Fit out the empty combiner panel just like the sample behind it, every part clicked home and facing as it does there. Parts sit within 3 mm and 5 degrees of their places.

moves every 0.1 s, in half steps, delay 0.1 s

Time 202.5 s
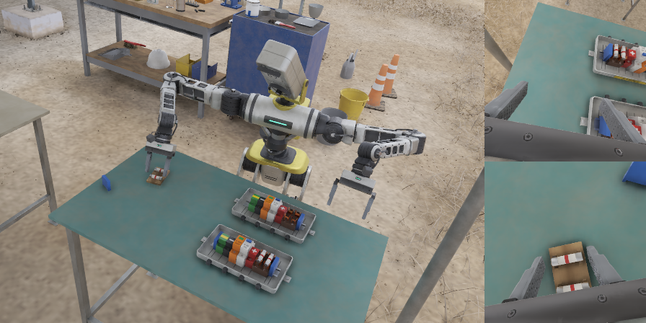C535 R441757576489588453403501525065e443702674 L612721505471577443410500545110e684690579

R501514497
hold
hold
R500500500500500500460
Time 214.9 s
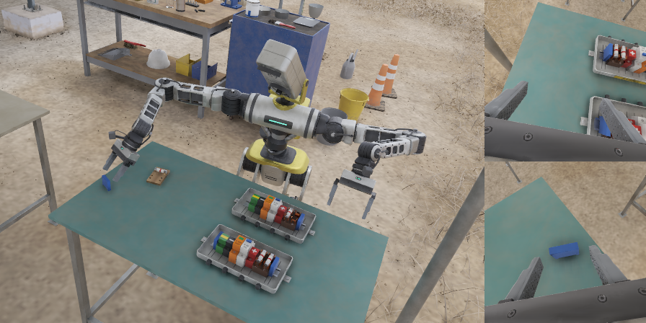C535 R399753561451577458435500576062e437702655 L612721505471577443410500545110e684690580

R495520496
R499508498
hold
hold
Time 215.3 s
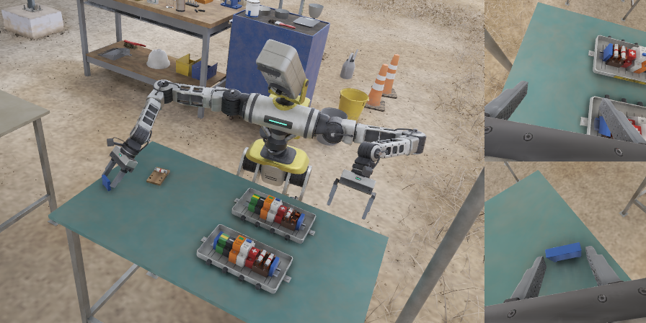C535 R398759560451577459435500576062e436703653 L612721505471577443410500545110e684690580

R500498500500500500460
R500498500500500500460
R500500500500500500460
R500500500500500500490
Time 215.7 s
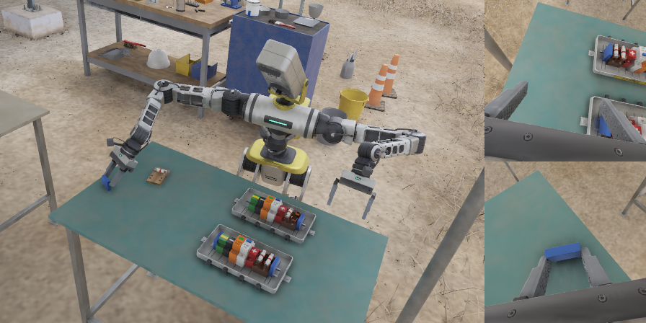C535 R398759560451577459435500576047e436703653 L612721505471577443410500545110e684690580

R500500500500500500490
R500500500500500500490
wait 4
R500480500500498500500
R502458499500492500500
R509442496499480498500
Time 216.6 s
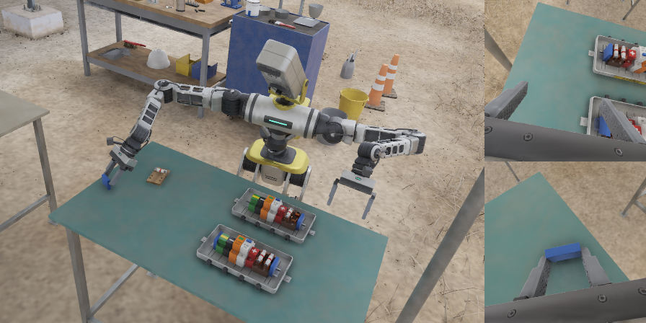C535 R398754560452577457433500574047e437703654 L612721505471577443410500545110e684690580

R523444495499468498500
R547458495500462500500
R572476493500462500500
R593490491500462500500
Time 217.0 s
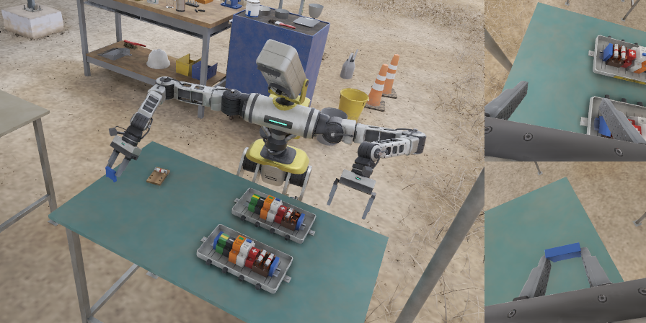C535 R405746559463577448418500558047e437701658 L612721505471577443410500545110e684690580

R604498491500462500500
R608500493500462500500
R607500494499462498500
R605500493499460498500
